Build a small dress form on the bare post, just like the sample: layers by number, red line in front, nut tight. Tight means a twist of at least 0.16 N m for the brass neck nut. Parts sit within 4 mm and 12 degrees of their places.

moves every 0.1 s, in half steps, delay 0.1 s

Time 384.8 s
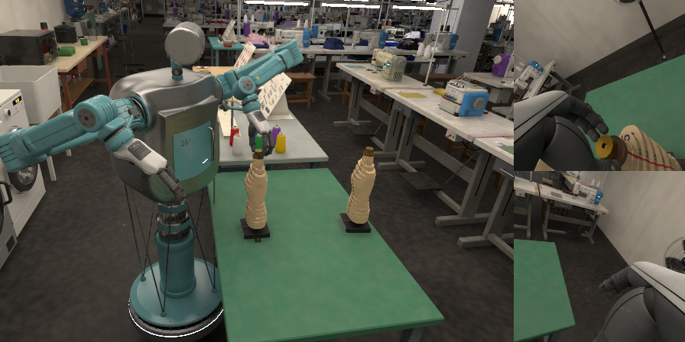C528 R449614437517595525583500444096t515489623i521603625m504604625e358601456 L507634543500600500421500561036t515479624i524428625m506427625e531561609

L500500500500452500500
L500500500500472500500
hold
hold
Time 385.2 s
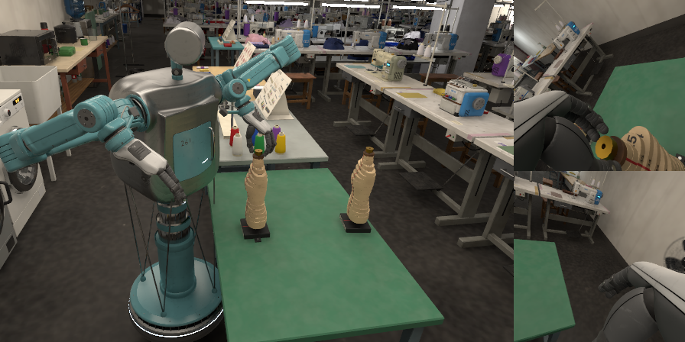C528 R449614437517595525583500444096t515489623i521603625m504604625e358601456 L507634543500600500406500534037t515480625i524428625m506427625e528559602

hold
hold
Lt500493500i500504500m500505500
L502500502
Lm500505500
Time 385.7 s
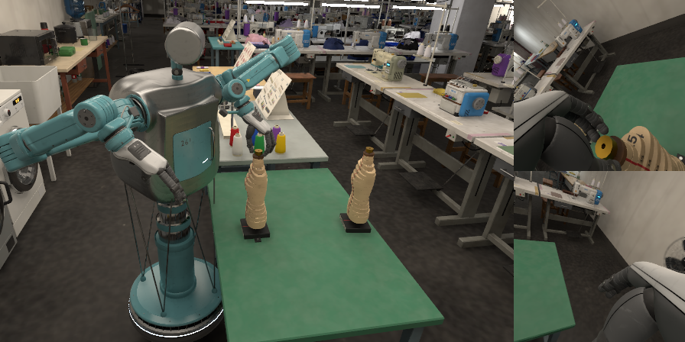C528 R449614437517595525583500444096t515489623i521603625m504604625e358601456 L507634543500600500406500534029t515475625i524430625m506431625e528559603

L500500502500502500500t500495500i500504501m500505500
L500500500t500500499m500505500
L500500500500502500500i500504500m500505500
L502500500500510500500t500501500i500507500m500505500
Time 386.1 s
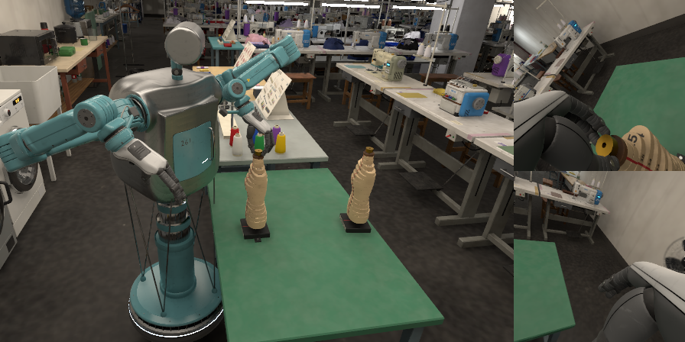C528 R449614437517595525583500444096t515489623i521603625m504604625e358602456 L507634543500600500406500535024t515474624i524434626m506436625e528559603

L500500500500520500500m500505500
L500500500500526500500t501495499i500503499m500502499
L498502500500530502500t502482495i498507497m500506497
L498502500500530500500t503471490i497513495m499511494e510506532
